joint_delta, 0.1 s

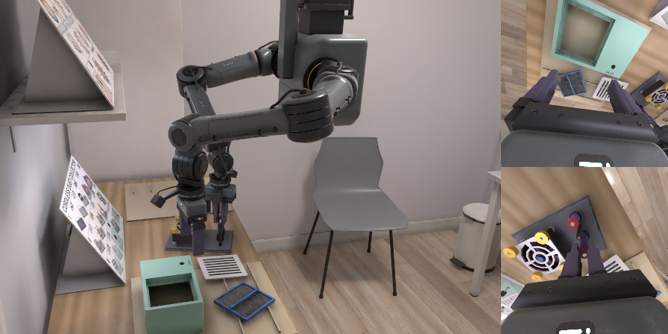R joints 80 0 -117 99 -65 -14 127, 318 30 911, 0 0 -100, -88 48 0, 17. L joints 93 61 -107 103 -76 -2 -39, 455 370 1038, 0 0 -100, 17 -98 0, 94. Torso joints 631. Base. Camera 582 1425 1653, -24 -90 -36, -97 24 2

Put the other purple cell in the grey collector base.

R498501498497502499497483 B500500500
